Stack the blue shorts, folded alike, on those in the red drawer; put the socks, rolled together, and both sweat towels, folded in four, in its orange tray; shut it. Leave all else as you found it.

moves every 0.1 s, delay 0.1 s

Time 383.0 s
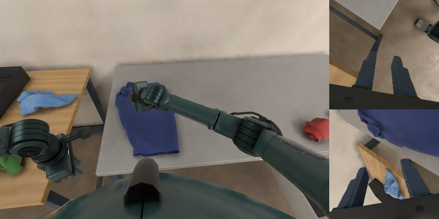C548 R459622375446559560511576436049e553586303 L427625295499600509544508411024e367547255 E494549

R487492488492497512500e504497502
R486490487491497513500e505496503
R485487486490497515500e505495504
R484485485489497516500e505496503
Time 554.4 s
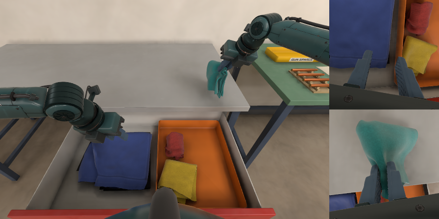C543 R553580394477586546597525502011e596535300 L459602325523592531597482484036e379536282 E500543

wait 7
R498501482501500496500
R497501464501500491500e522487483
R498501458501500489500
R498502460501500488500
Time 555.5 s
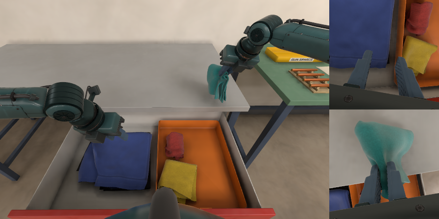C542 R552581382487587548599514502011e603532294 L459602325523592531597482484036e379536282 E500543

R497504463501501488500
R497503464501501488500
R497503466501500488500
R497504469501500487500e500490498
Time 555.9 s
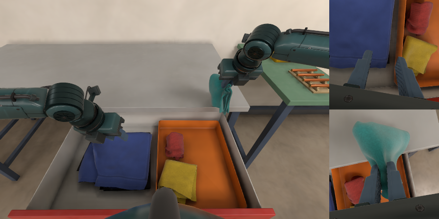C542 R551582365502586550600497501010e607529290 L459602325523592531597482484036e379536282 E500543

R497506471500500486500
R497508471500500485500
R497514471501500484500
R496519472501500483500
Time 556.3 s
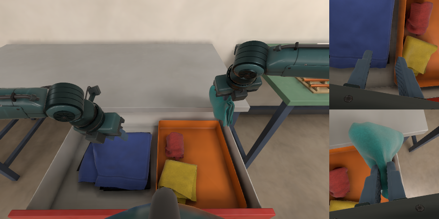C542 R550587352521583551597475501010e604527292 L459602325523592531597482484036e379536282 E500543

R496525475500500482500
R497528478500500483500e471505521
R498529484501500483500
R499528490501500483500
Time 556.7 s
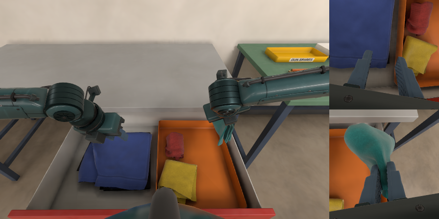C542 R548599343541575552587451501010e593529300 L459602325523592531597482484036e379536282 E500543

R499530496500500483500
R500531500500499483500
R501532501501499483500
R501533501501499484500e465525513 Le500501500
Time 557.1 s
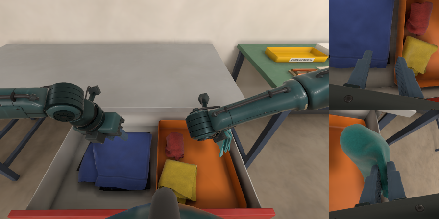C543 R548613342559561553572431501010e579539308 L459602325523592531597482484036e379536282 E500543

R501535502501499484500e464528510 Le501497501
R500534503501499485500e467529506
R500521502500500490500e480521502
R500506501e494508500
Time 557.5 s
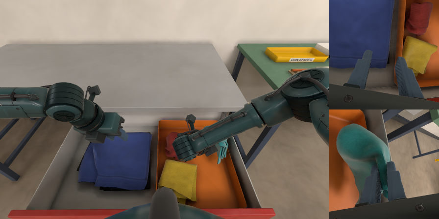C543 R549626343569548554556417500010e566550310 L459602325523592531597482484036e379535282 E500543

Re500501500
hold
R500500500
hold
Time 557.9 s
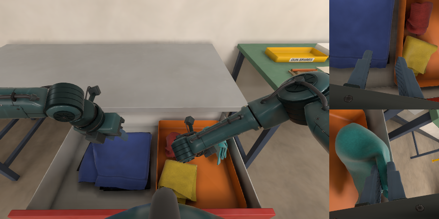C543 R549626343569548554557418500010e567550310 L459602325523592531597482484036e379535282 E500543

hold
hold
hold
hold
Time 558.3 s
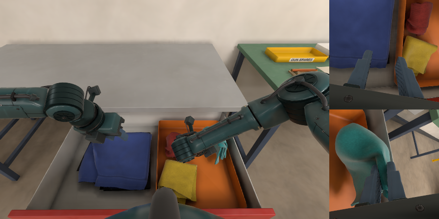C543 R549626343569548554557418500010e567550310 L459602325523592531597482484036e379535282 E500543

hold
hold
hold
hold
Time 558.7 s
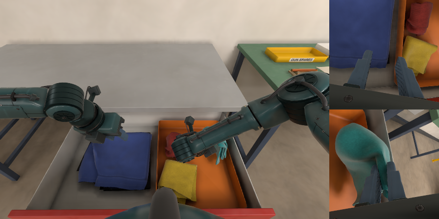C543 R549626343569548554557418500010e567550310 L459602325523592531597482484036e379535282 E500543

hold
R506504500500499496500
R510508501501499494500
R508510501501499494500
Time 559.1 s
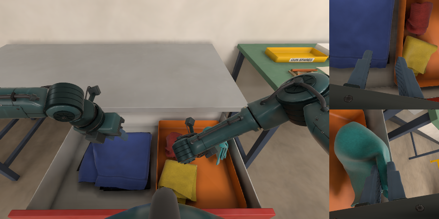C542 R551628343571545555553415501010e566552310 L459602325523592531597482484036e379535282 E500543

R504509501501499495500
R499509501
R494510502
R490509502
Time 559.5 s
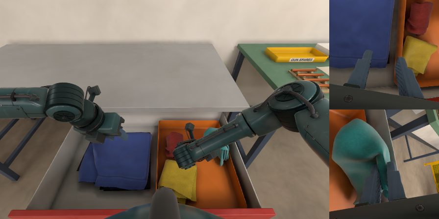C542 R551632344572541555550413500010e563556310 L459602325523592531597482484036e379535282 E500543

R489509501
R488509501500500500500e486505500
R488509501500500501500e488503500
R488508501499500503500e494505499
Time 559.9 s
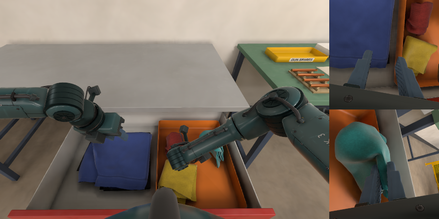C543 R546636344572542555551414500010e558559310 L459602325523592531597482484036e379535282 E500543

R488508501499500504500e496504499
R488507502500499505500
R487507502500499505500
R487507501500500505500
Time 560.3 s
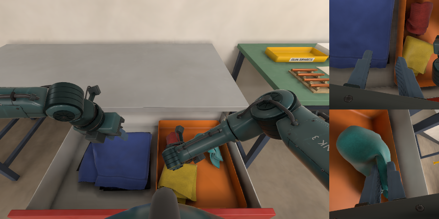C543 R540639345568548555557418501010e556561309 L459602325523592531597482484036e379535282 E500543

R488507501500500505500
R493504501500500504500
hold
hold
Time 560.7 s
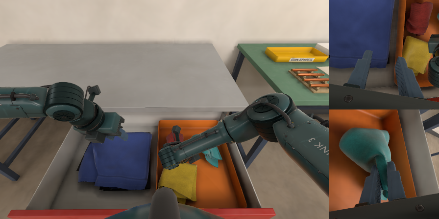C542 R537641345566551555561421501010e555562309 L459602325523592531597482484036e379535282 E500543

hold
R495503500500500506500
R490507501500501511500
R490509501499501512500
R491509501499500512500
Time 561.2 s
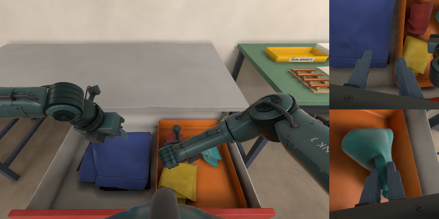C542 R534643346561558555569427500010e557562309 L459602325523592531597482484036e379535282 E500543

R491509501500500512500
R491509501500501512500
R491510501499500512500
R492510501499500512500e508499499
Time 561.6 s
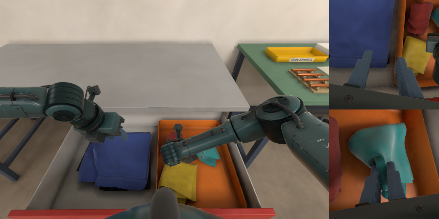C543 R530648346549569553581442501010e561563308 L459602325523592531597482484036e379535282 E500543

R493509501500500512500
R493509501500500512500
R493510500500500513500
R494509500500500512500
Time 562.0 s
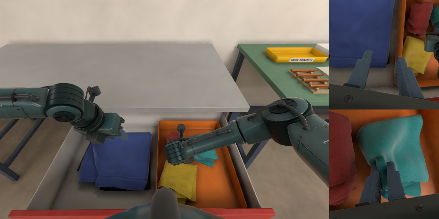C542 R527652346538576553589455501010e565564307 L459602325523592531597482484036e379535282 E500543

R497506500500499507500
hold
R500501500500500501500
hold
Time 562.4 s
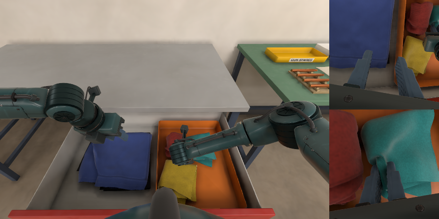C542 R526654346531579554593463501010e567565307 L459602325523592531597482484036e379535282 E500543

R500500500500500500524
R501499500
R502498500499500500500
R502498500
hold
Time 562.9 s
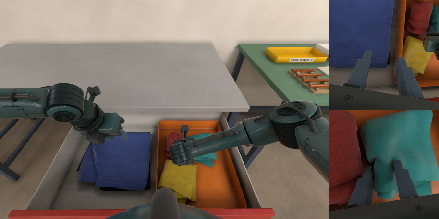C542 R526653346531579553593463501034e568565307 L459602325523592531597482484036e379535282 E500543

hold
R497494497
R494487495499501501500
R494484494499501502500
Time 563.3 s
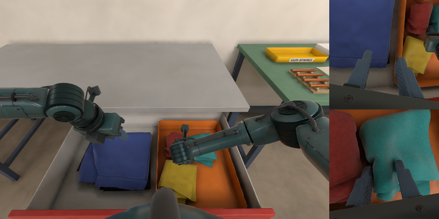C543 R525651345531579553593463501034e568563307 L459602325523592531597482484036e379535282 E500543

R496483493499501502500e504488503
R498482493
R500480492498500502500
R504477492497501504500
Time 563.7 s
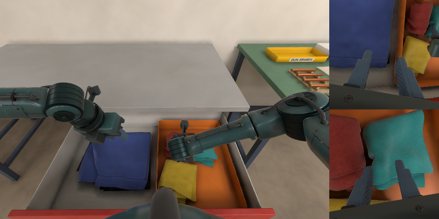C543 R524643342529581551594466501034e572558308 L460602325523592531597482484036e379535282 E500543

R508474491497501505500
R513472490497501506500e529480494
R517470490497501507500e533475491
R522469490497501506500
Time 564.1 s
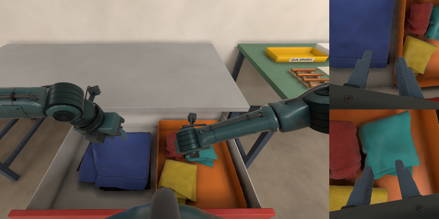C543 R528631338523585547597474501034e584549305 L459602325523592531597482484036e379535282 E500543

R525468490496501506500
R526470490496501506500
R526472491497501506500
R527475492497500507500
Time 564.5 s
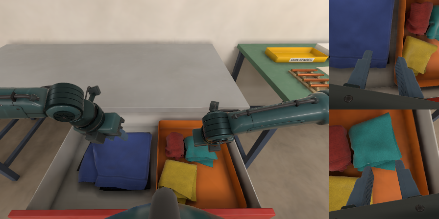C542 R539617333514590542599484501034e602540295 L459602325523592531597482484036e379535282 E500543

R528477492497500508500
R529479493497500509500
R531479493497500509500
R535480493498501509500
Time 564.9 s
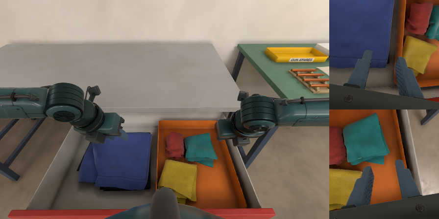C543 R552607330502592538600497501034e619537277 L459602325523592531597482484036e379535282 E500543

R536481494498501509500
R538483494497500509500
R537485495497500508500
R523491497499500505500
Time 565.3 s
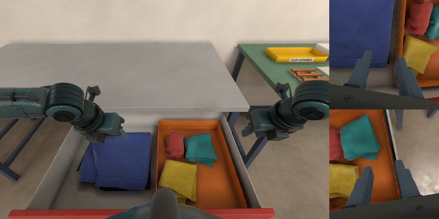C543 R568599327489593535599511501034e629538255 L459602325523592531597482484036e379535282 E500543

R507497499
hold
hold
B499500500
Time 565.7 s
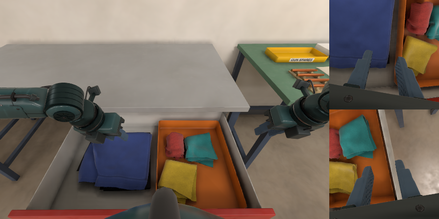C543 R572597327487593535599514501034e630538252 L459602325523592531597482484036e379535282 E500543

B492497500
B480491500
B467484500
B456479500
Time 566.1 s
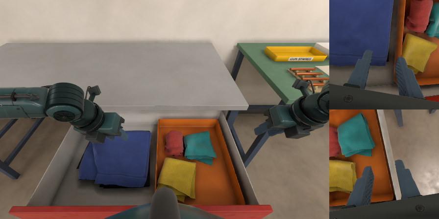C543 R572597327487593535599514501034e631538250 L460602325523592530597481484036e381535279 E500543

B450477500
B450477500
B454478500
B461481500
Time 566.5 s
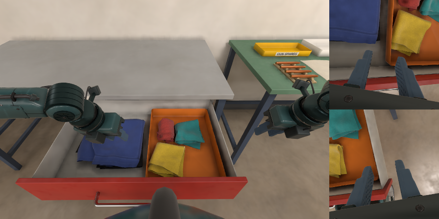C542 R572597327487593535599514501034e631538250 L460602325523592531597482484036e381535280 E500543

B472487500
B486494500
hold
hold
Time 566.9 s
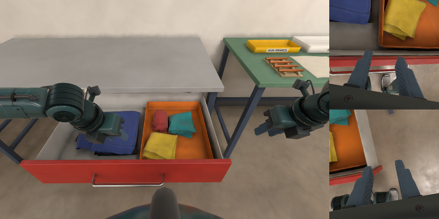C542 R572597327487593535599514501034e629538253 L459602325523592531597482484036e379535282 E500543

hold
hold
hold
hold
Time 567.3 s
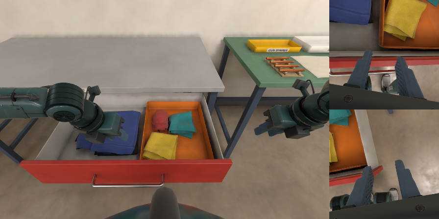C542 R572597327487593535599514501034e630538253 L459602325523592531597482484036e379535282 E500543

L502509487498498504476
L504518474496496509500
L504521472496496511500
L503521476496496510500
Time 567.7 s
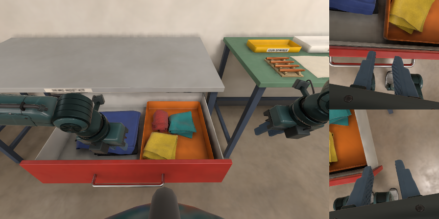C542 R572597327487593535599514501034e629538253 L461608316511596527599492489018e384537288 E500543

L503522481497496508500
L503521486498496505500
L502522489499495503500e513511510
L502523491501495501500e509513507
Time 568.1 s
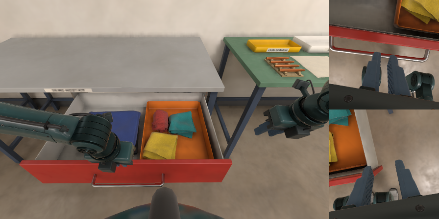C542 R572597327487593535599514501034e630538253 L462618310501597525600500496012e391541294 E500543

L502522494501496500500e505515504
L501521496501496499500e505515502
L501519499e504511502
L501516501502499500500
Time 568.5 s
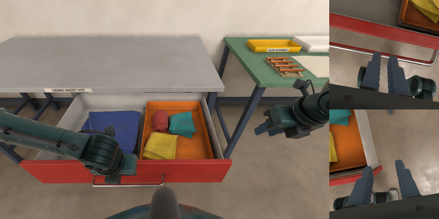C542 R572597327487593535599514501034e630538253 L463627308500597526600500501012e394547295 E500543

L501514502503500500500
L500513502
L500507502501500500500
L500502501
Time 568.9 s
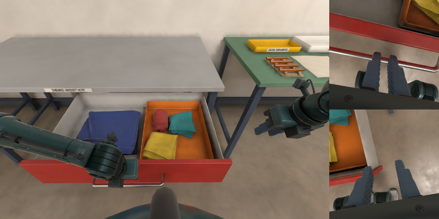C543 R572597327487593535599514501034e630538253 L463632309500596529600500501012e395551296 E500543

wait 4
L500500501
hold
hold
hold
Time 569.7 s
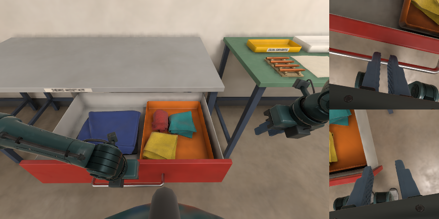C543 R572597327487593535599514501034e630538253 L463632309500596529600500501012e395551296 E500543

L500499503501500500500
L500499507502500500500
L500500510503500500500
L501500512
L501500513502500500500
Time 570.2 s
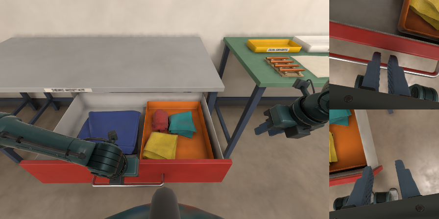C542 R572597327487593535599514501034e630538253 L463632312500595532600500501012e395551296 E500543

L500500516503501500500
L500499522506501500500e502496502
L500499526508500500500
L501499531509500500500
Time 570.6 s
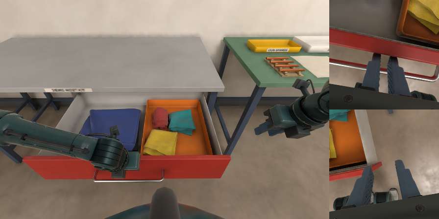C542 R572597327487593535599514501034e630538253 L463633319500593537600500500013e396550297 E500543

L501499535509500499500
L501499538509500499500
L501499539509500500500e507498505
L502499540509500500500
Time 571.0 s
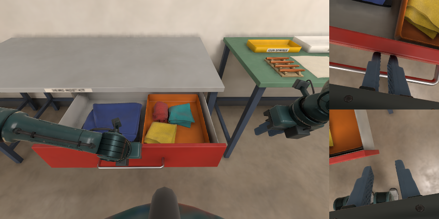C542 R572597327487593535599514501034e630538253 L462633334500588548600500501013e398551298 E500543

L502499540509500500500
L502499538509500500500
L501499536508500500500
L501499536508500499500e508503504
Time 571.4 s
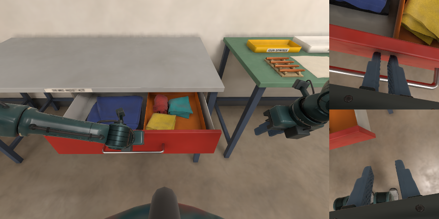C542 R572597327487593535599514501034e630538253 L463633350499581559600500501013e401553300 E500543

L501499536509501499500e510502505
L501499536509501500500
L501499536509500500500
L502500536509500500500
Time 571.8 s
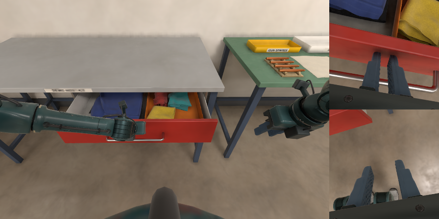C542 R572597327487593535599514501034e630538253 L463633366500573569600500501013e406555302 E500543

L501500535509500500500e514507505
L501500531508500500500
L501500528508500500500
L501500525507500500500
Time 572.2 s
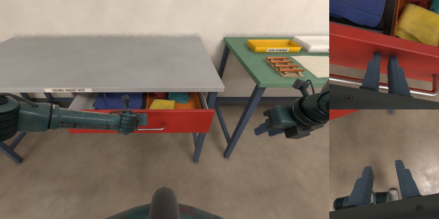C542 R572597327487593535599514501034e630538253 L463633381499563578600500501013e412559303 E500543

L501500523505500500500
L501500521504500500500
L501500520503500500500e512502503
L501500518502500499500e512501503
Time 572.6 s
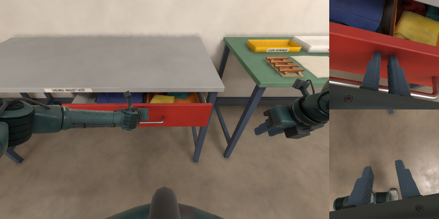C542 R572597327487593535599514501034e630538253 L463633391499557582600500501013e417562304 E500543

L500500517502500500500e511503502
L500500516503500500500e511505502
L500500515503500500500
L500500512502500500500
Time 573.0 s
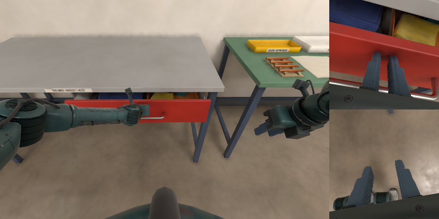C542 R572597327487593535599514501034e630538253 L463632398499554584600500501012e422563305 E500543

L500500510502500500500
L500500506
hold
hold
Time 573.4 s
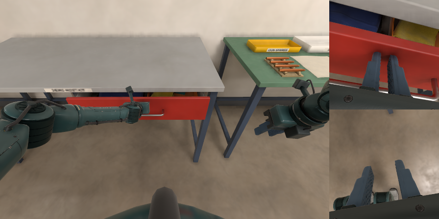C542 R572597327487593535599514501034e630538253 L463632402499552586600500501012e424565305 E500543

L500500501
L500500503501500500500
L501500506
L501500507
L500500507
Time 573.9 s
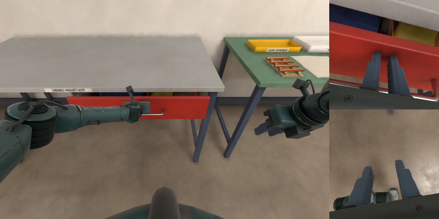C542 R572597327487593535599514501034e630538253 L463632403499551586600500501013e425565305 E500543

L500500506
L500500506
L501500506501500500500
L501500507
